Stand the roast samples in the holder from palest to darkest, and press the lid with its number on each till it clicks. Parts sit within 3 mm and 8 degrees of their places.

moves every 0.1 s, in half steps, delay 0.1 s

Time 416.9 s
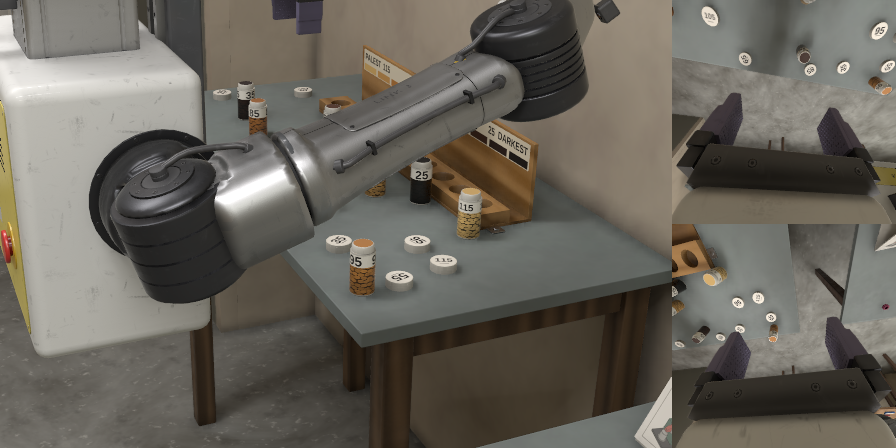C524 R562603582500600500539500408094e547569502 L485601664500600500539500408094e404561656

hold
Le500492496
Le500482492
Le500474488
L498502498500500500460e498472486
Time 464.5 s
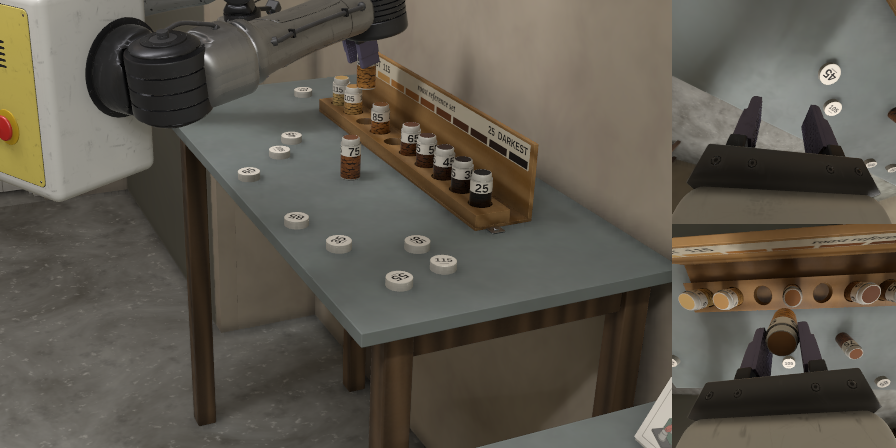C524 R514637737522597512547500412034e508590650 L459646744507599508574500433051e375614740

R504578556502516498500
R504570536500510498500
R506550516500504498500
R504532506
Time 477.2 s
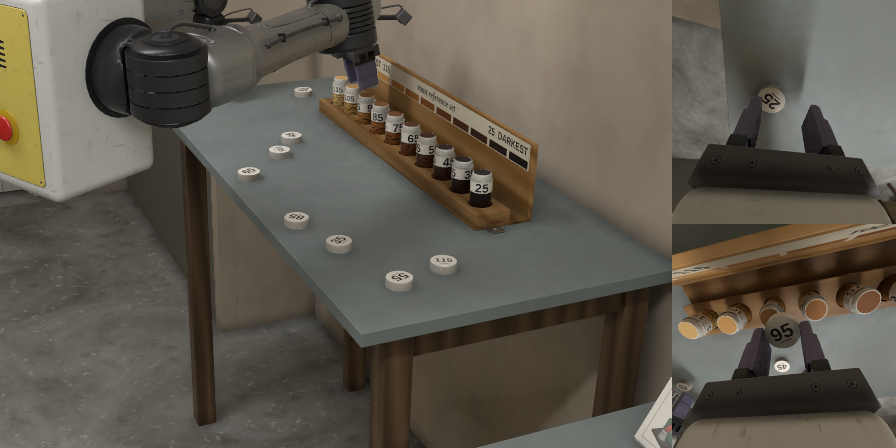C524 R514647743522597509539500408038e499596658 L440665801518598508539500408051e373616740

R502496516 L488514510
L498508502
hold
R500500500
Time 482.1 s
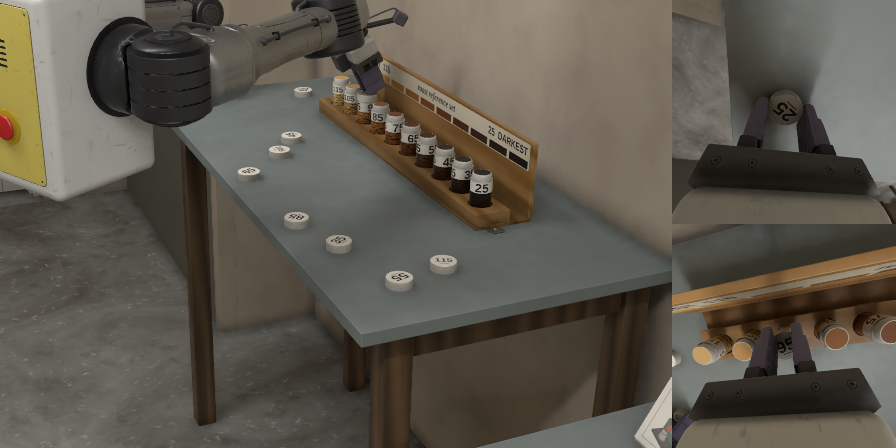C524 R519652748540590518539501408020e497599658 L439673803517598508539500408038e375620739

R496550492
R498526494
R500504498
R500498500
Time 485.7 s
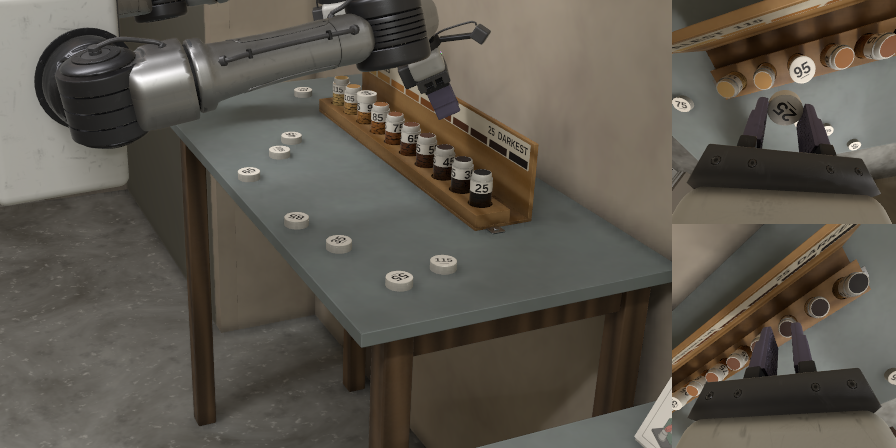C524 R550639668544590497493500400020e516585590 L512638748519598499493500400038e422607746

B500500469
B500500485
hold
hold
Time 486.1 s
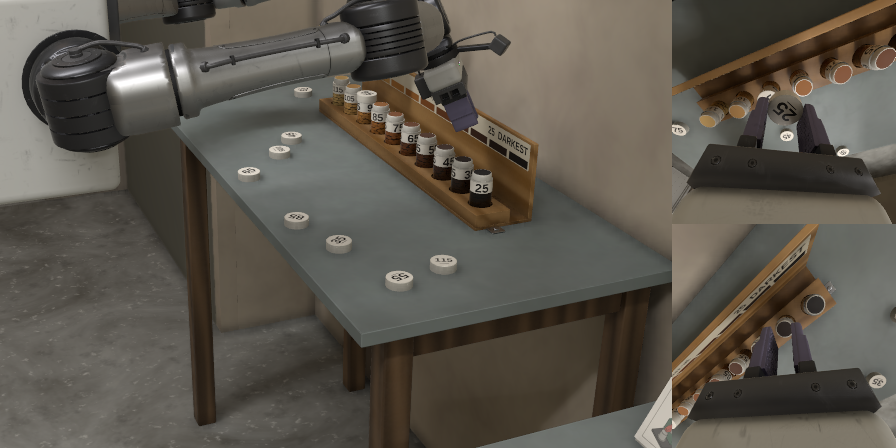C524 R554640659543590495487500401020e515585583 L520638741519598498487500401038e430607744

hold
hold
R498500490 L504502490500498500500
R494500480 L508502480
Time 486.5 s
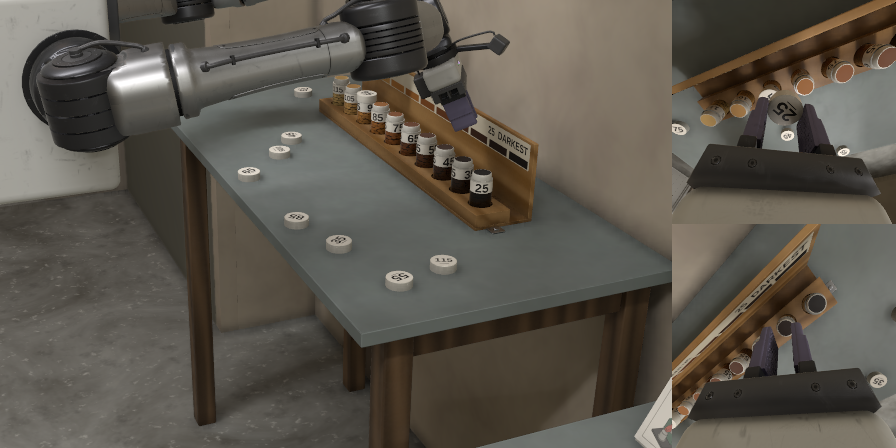C524 R553640659543590495488500401020e515585583 L519638741519598498488500401038e430607744

R488500460 L516504460500494500500
R483500440 L523506440500490500500
R479500420 L531506420500488500500
R475500406 L535506406500486500500
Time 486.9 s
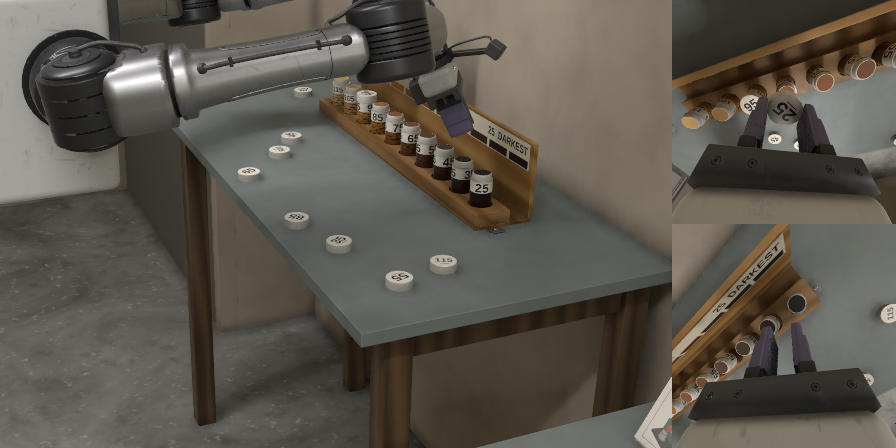C524 R550640647544590495488500401020e518583570 L524639729519598499494500400038e436609741

R473500398 L539506398500486500500
R471500396 L539508398500484500500e554500454
R471500398 L539508398500484500500e554498450
R471502398 L539506400500484500500e552498446
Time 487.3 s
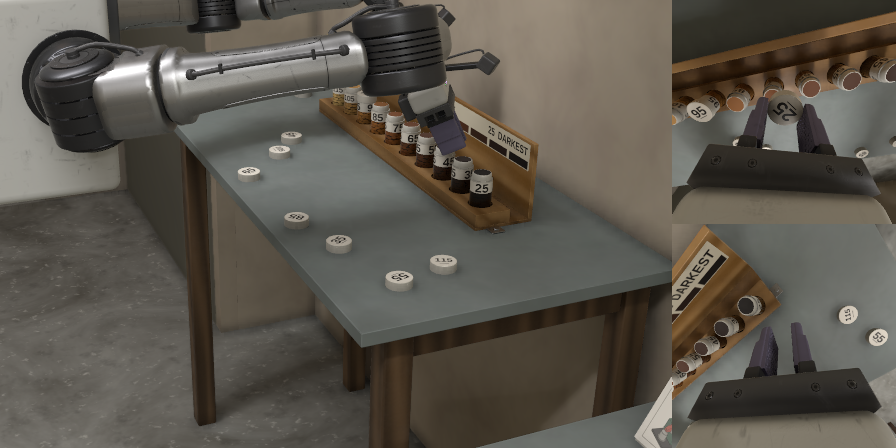C524 R544639626544590495488500401020e518581549 L532641708519598501505500400038e447609732

R471500398 L539508400500484500500
R471500396 L539506398500484498500
R471502398 L539508398500486498500
R471502400 L539508398500486500500
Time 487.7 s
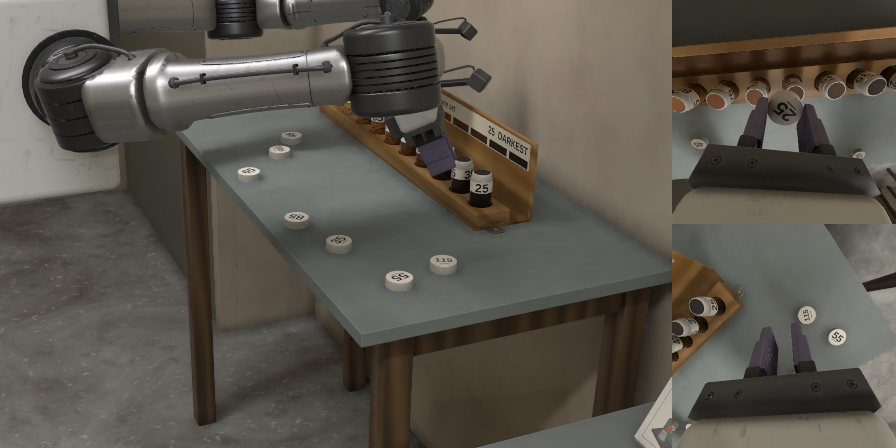C524 R538640605544590495488500401020e514581527 L540642688519598503517500401038e458610719

R473500404 L539508400500484500500
R475500410 L539506398500484500500
R479500428e463504430 L539508398500484500500e543490408
R484500448 L539508400500484498500e541488402
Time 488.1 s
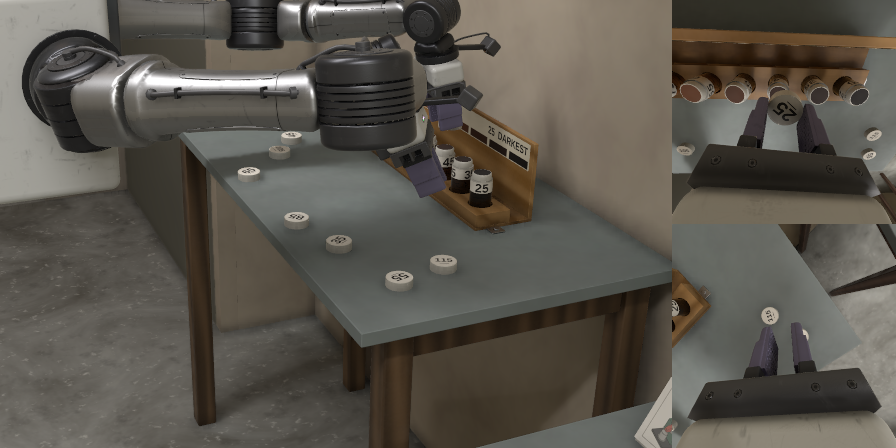C524 R533640586544590495487500401020e506583509 L549644667518598505528500404038e468609700

R492500470 L539504406500486498500e533488400
R496500484 L535504412500486500500e525488398
L527506428500488500500e517488412
L518506448500492498500
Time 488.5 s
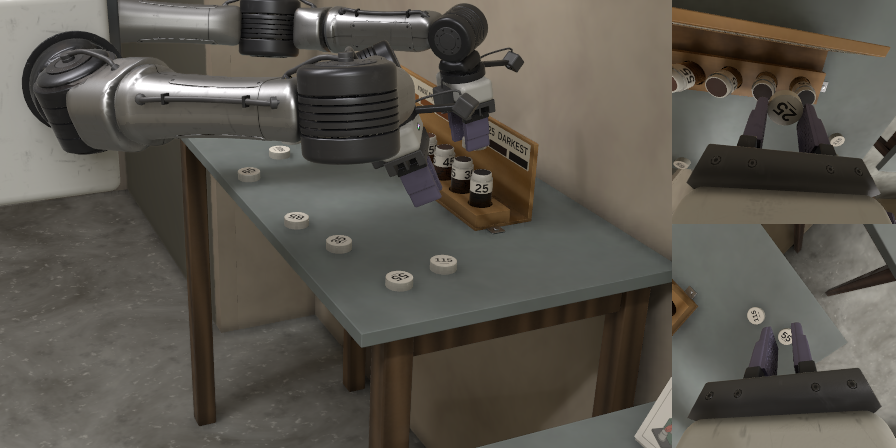C524 R532639582543590495488500401020e503584505 L556645649517598507537500407038e474606680

L512504470
L506504486500498500500
hold
hold
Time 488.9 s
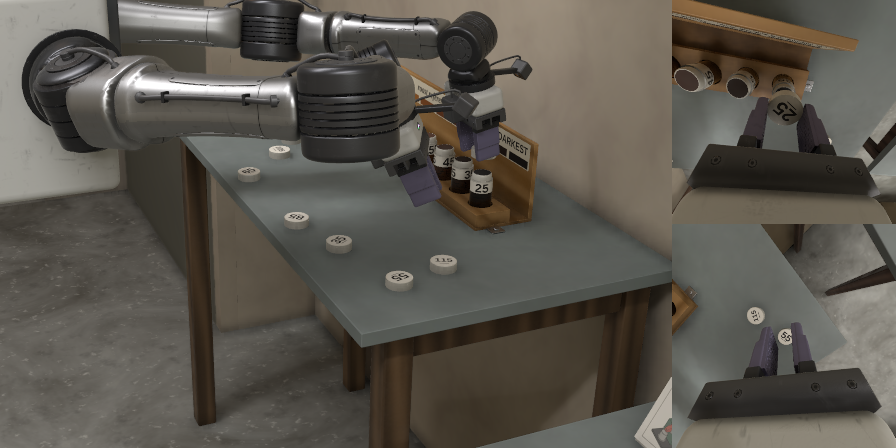C524 R532640582543590494487500401020e503583505 L558646644518598508539500408038e475606674

hold
L500500500
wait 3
L500516500
L500534498
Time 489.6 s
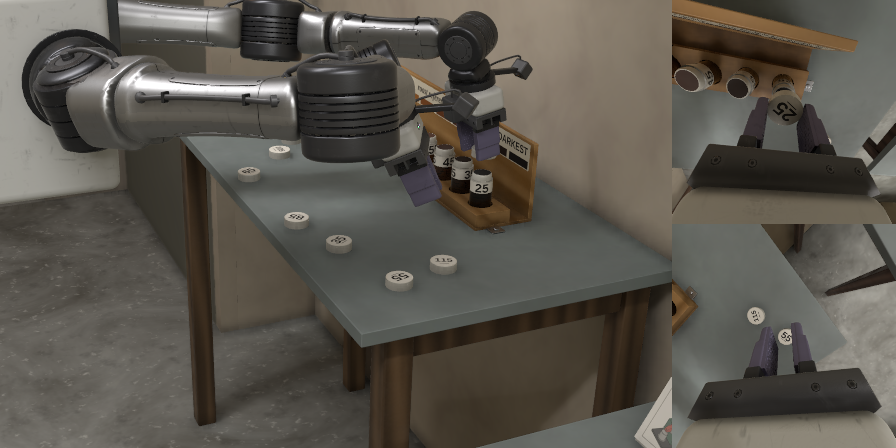C524 R532639582543590495487500401020e503583505 L558647645518598508539500408038e475606674

L500542498
L500538500
L500528500
L500518500500500500510
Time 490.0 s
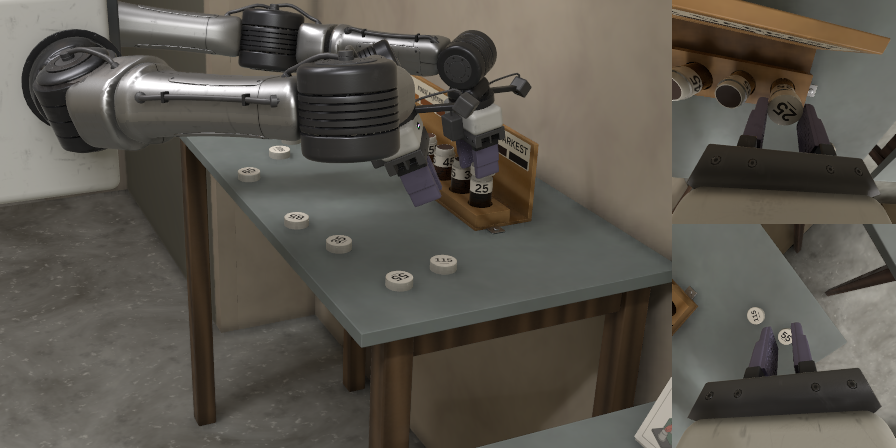C524 R532639582543590495487500401020e503583505 L558655644518598508539500408038e474610673

L500510500
hold
hold
hold
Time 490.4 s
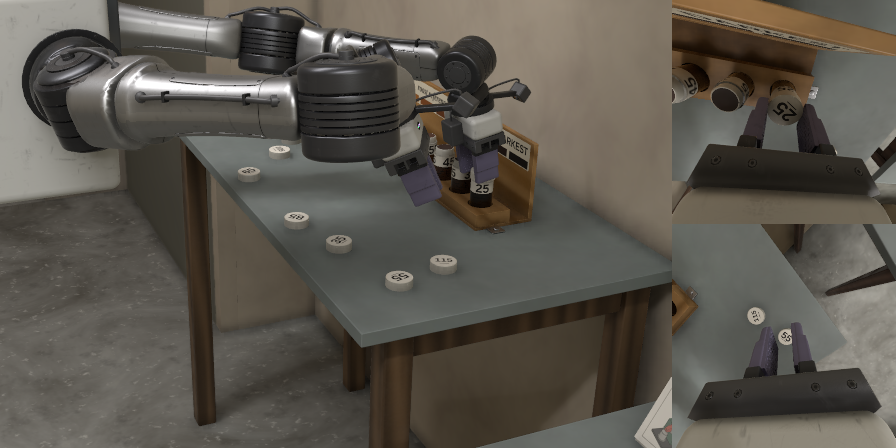C524 R532639582543590495487500401020e503583505 L558656644518598508539500408044e474611673

hold
L500496500
L500482500
L504470502500500498500
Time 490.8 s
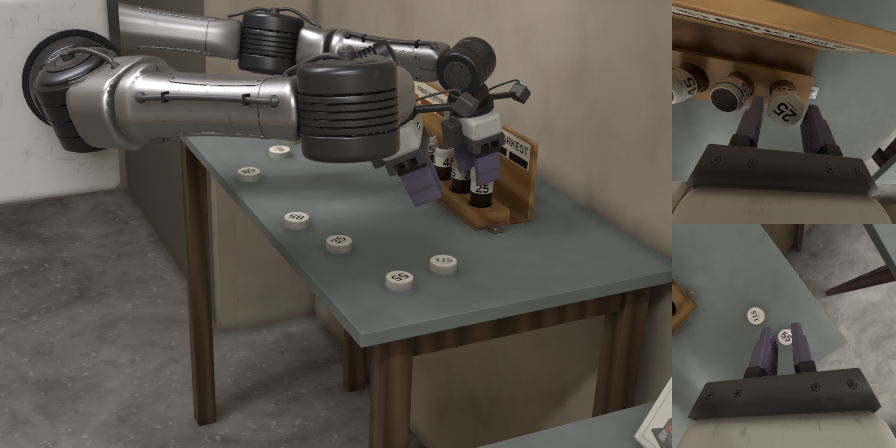C524 R532639582543590494487500401020e503583505 L558655644518598508539500408048e474610673

L522474508506500486500
L536486514510500474500
L528496512508500480500
hold
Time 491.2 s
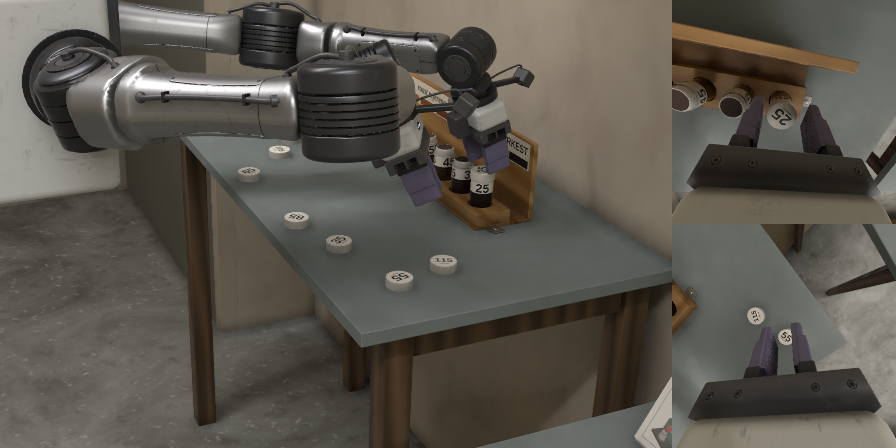C524 R532639582543590495487500401020e503583505 L563651646529595512539500408048e474609674

hold
L500500498500500498472
L500500500
L500500500500500500500
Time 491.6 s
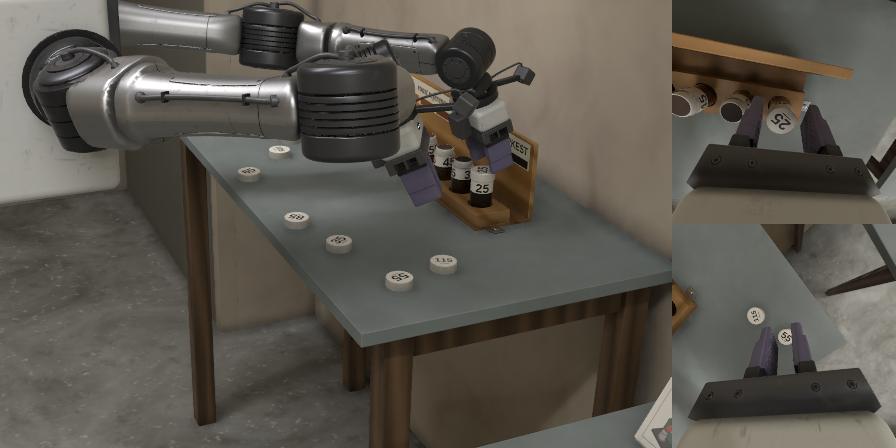C524 R532639582543590495487500401020e503583505 L563651647530594513539500408048e474609674

hold
hold
hold
hold
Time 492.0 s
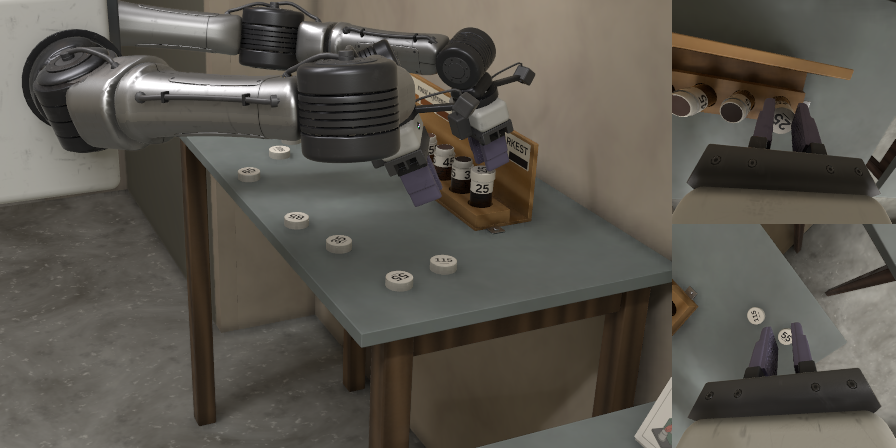C524 R532639582543590495487500401020e503583505 L563651647530595513539500408020e474609674

hold
L500502500
L498518500
L496534502
L494540502
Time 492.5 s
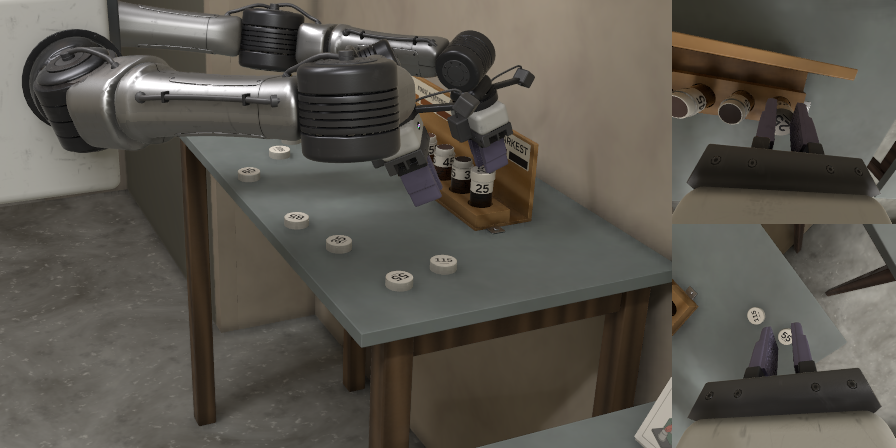C524 R532639582543590495487500401020e503583505 L563652647531594513539500408020e474610674

L492550502
L492552502
L492546502
L496524502
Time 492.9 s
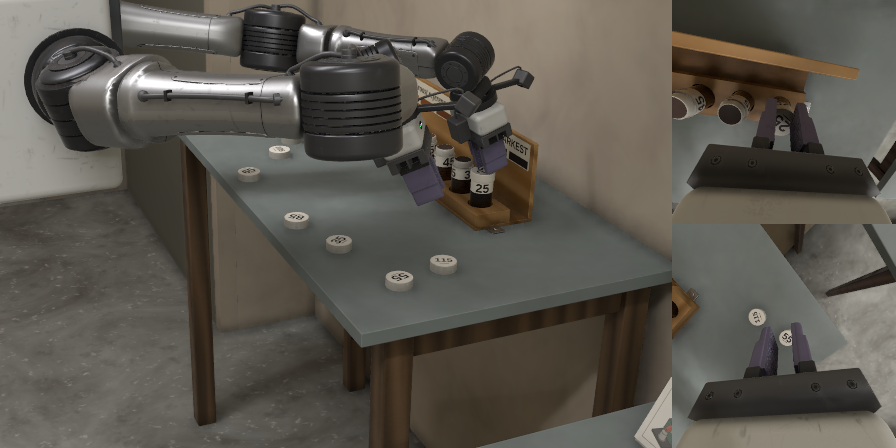C524 R533639582544590495487500401020e503583505 L563653647530594512539500408020e474611675

L500502500
L500498500
L502496500
hold
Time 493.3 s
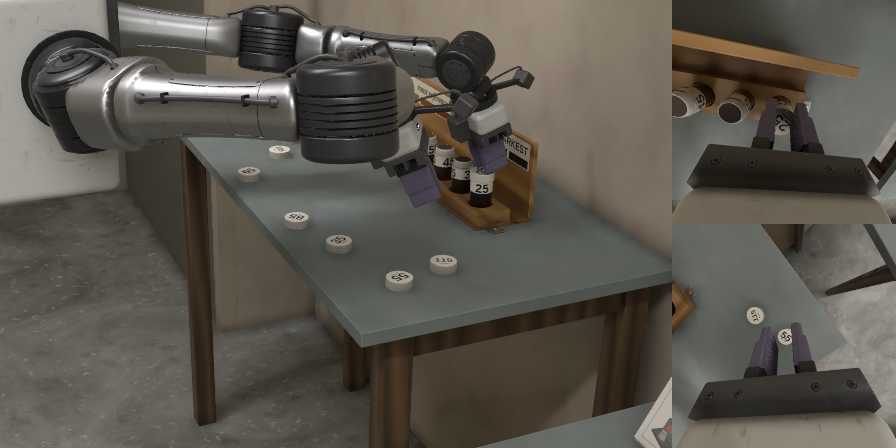C524 R532639582543590495487500401020e503584505 L563652647530595513539500408020e474610674

hold
R496494490 L498492498500500500533
R494484478 L496484494500502500500e502484506
R488474460 L490482480500506502500
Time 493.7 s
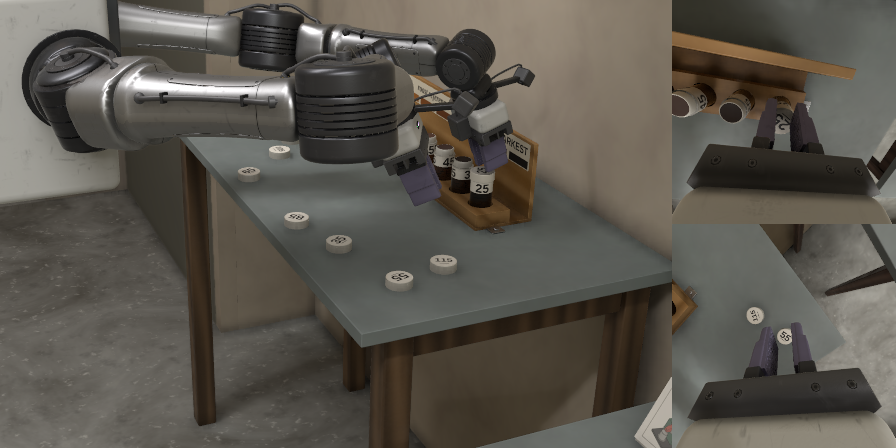C524 R532638580543590495487500401020e502583503 L563650646530595513539500408020e474609674

R483468440 L482488464500512504500
R477462420 L468500442498518506500
R473460406 L459510426498524506500
R471458398 L453520414500528506500
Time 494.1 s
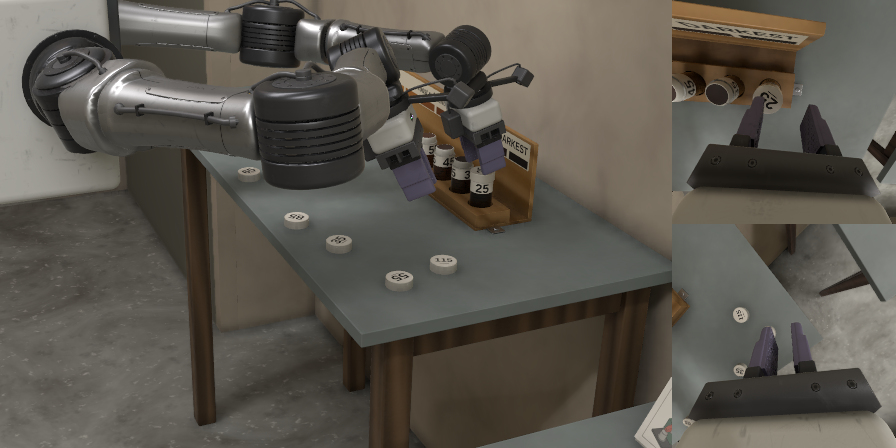C524 R527630565544590495488500401020e489586488 L557650635528596508527500404053e474609674

R471458398 L451528408500530508500
R471456398 L449536404498530510500
R471456398 L451538406498530510500
R471458398 L453538410500530508500
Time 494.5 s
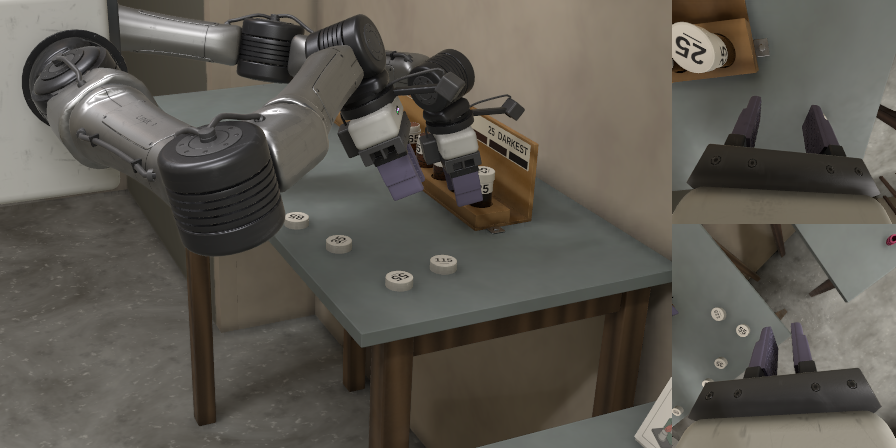C524 R521621544543590495488500401020e469596473 L547656616524597502506501400053e474614668

R471462398 L455538418500526506500e496520462
R471464398e418564473 L463538432498522506500e496516468
R471468398 L474536452498516506500
R473476404 L486528472500510504500
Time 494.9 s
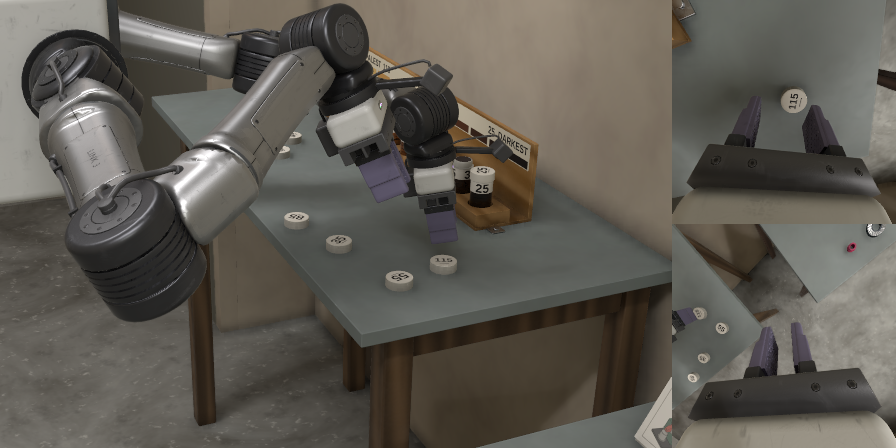C524 R515613523544590495488501401020e452609466 L539664601520598498490500401053e473618661

R477486410e426526487 L492522486
R481492428e434506489
R484496446e446496492 L500504500
R492498468e468494496
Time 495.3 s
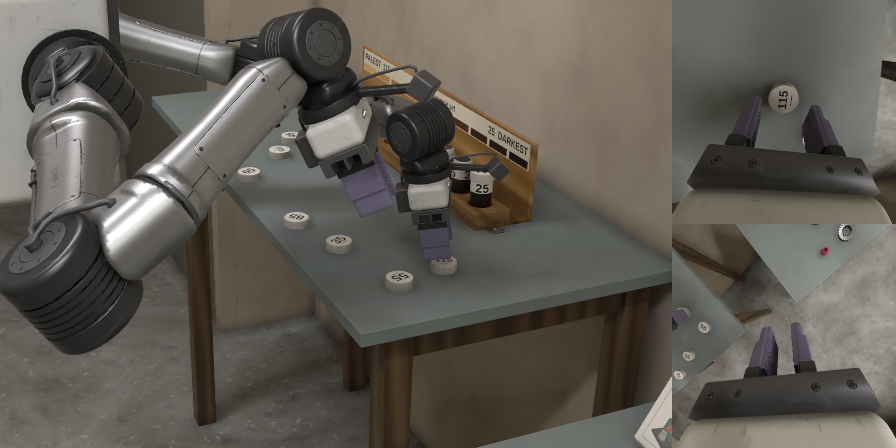C524 R511611507543590495488500401020e438612464 L538667599519598498488500401053e473620659

R498500484e484494498
Re492496498
R500502500
hold
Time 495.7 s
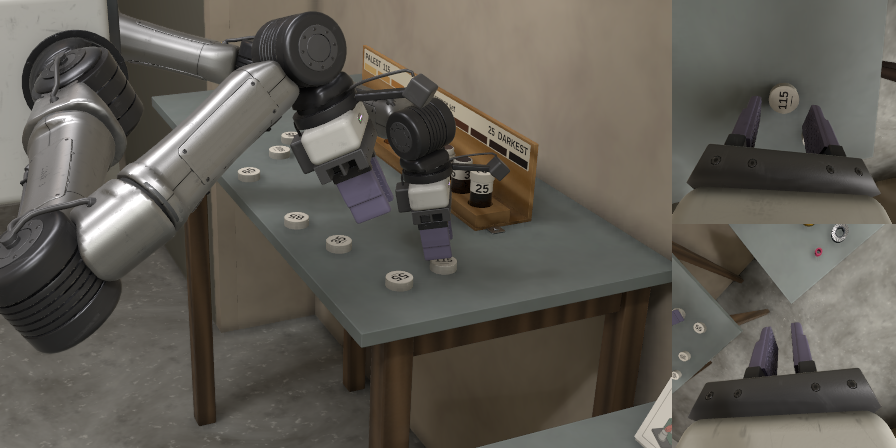C524 R511611505544590494487500401020e436611464 L538667600519598498488500401053e473620659

hold
R500500500 L500516500
L500528500
L500534500
L500528500500500500477
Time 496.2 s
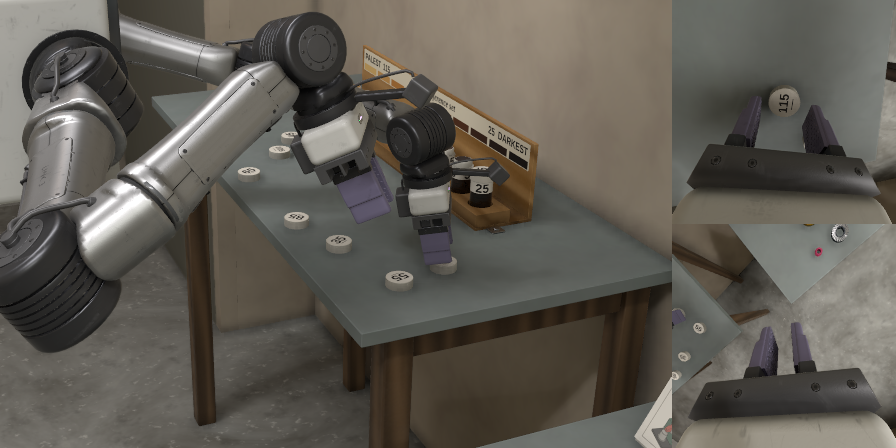C524 R511611505543590494487500401020e436611464 L539670600519598498488500401053e472622658

L500518500
L500508500
hold
hold
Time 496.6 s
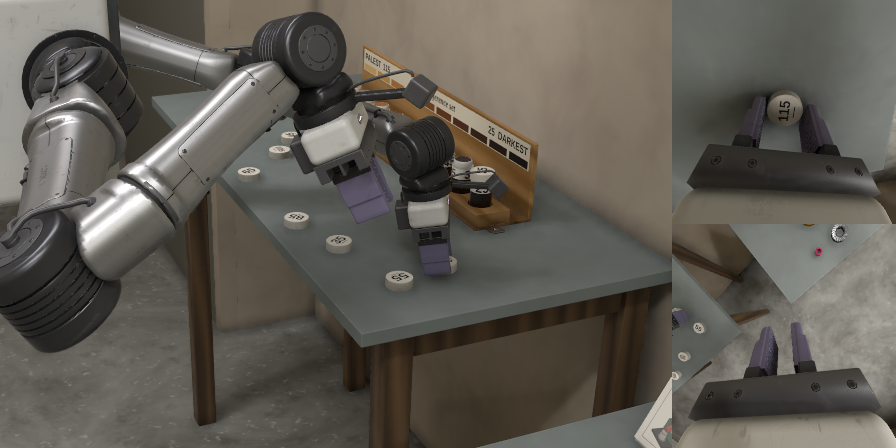C524 R511611505543590494487500401020e436611464 L539674600519598498488500401039e472623658

hold
hold
R500500508500498502533 L500488502
R498502522 L498474508
R498504542500494504500 L496460524500498500500
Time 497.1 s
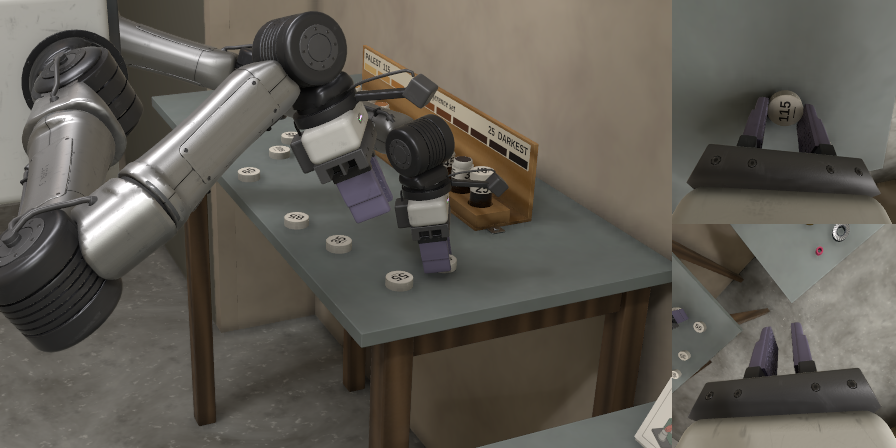C524 R511611507543590495488500401024e437611464 L538671600519598498488500401038e472622659

R497510560500492508500 L492454544500496500500
R495518582498488510500 L487456570500494500500
R493528598498488512500 L483462592500492500500e497488600
R493538604498486512500 L479470606500492500500e489492610
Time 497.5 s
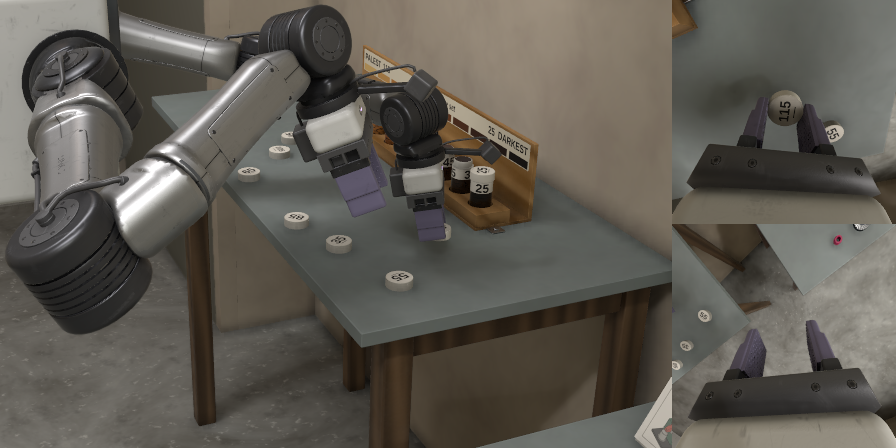C524 R509615522537593496495498400053e447605465 L536663613519598498492500400038e472620675

R493544606500486512500 L479476612500492500500e481494610
R493550604500486512500 L477482614500490502500e475496606
R493552604500486512500 L477484616500490502500
R493554604500486512500 L479484616500490500500
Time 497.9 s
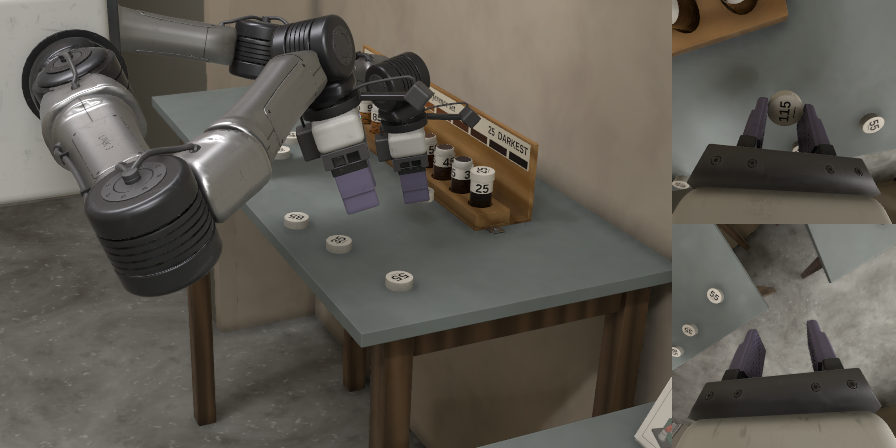C524 R508625544529596499505497400053e465598471 L531658636519598500499500400038e467619697

R493556606498484512500 L479486616500490500500
R493556604498484512500e607472569 L477488614500490502500
R493556604500486514500e605474581 L477488614500490502500
R493556604500486512500e601486587 L477488614500490500500
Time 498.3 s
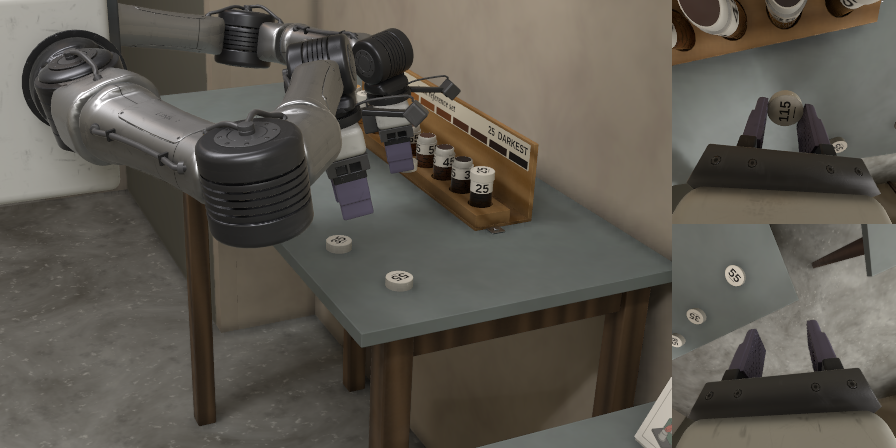C524 R506637566521598500516497401053e487592485 L526655660519598501506500400038e458618716

R493558604500486512500e597498599 L477490614500490500500
R493556604500486512500e589504607 L477490614500490500500
R493554604500486512500 L479490614500490500500
R493556604500486512500 L479490614500490500500
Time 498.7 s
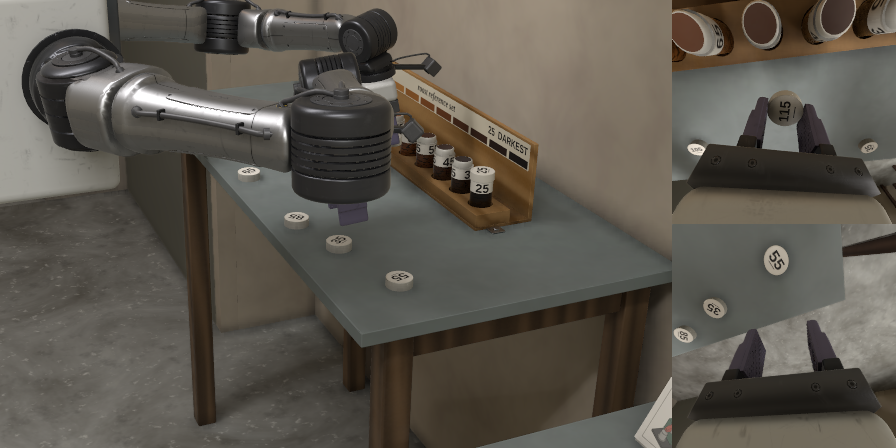C524 R505648588512599501526498404053e506592506 L521653684519598502513500401038e446617730

R493556604498486512500 L477492616500490500500
R493554598498486512500 L477492616500490500500
R493550590500488512500e537524598 L477492614502490500500e444482548
R495546572500490508500 L477492614502490500500
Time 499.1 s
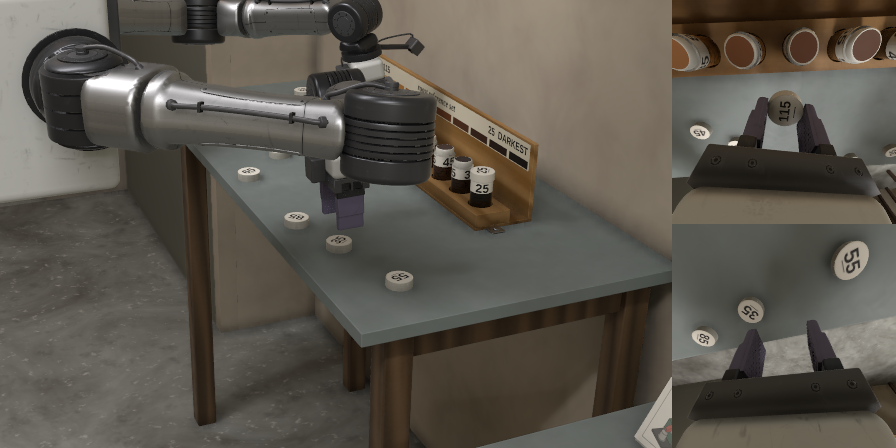C524 R503660608503600500536499407053e516598529 L516651708519598504520500402038e434615741

R498542554500492506500 L477492614500490500500
R498532532 L477492614500490500500
R500524514 L477494614500490500500
R500512504 L477494614500490500500
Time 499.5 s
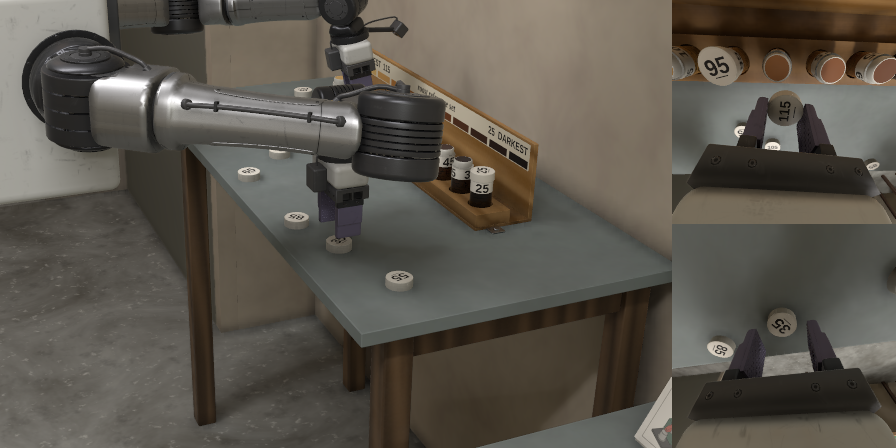C524 R502667616500600500539500408053e518602538 L511650732519598505527500404038e423613748

L479494614500490500500
L477494614502490500500
L477494612502490500500e474486514
L479494608500490500500e480486510
